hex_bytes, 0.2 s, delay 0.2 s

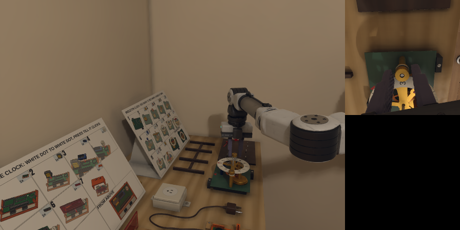R 235 416 848, 0 100 0, 99 0 -11, 26. Base. Camera 1305, -1 29 96, 100 2 0

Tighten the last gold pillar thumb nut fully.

800800800800800800E9B800800800
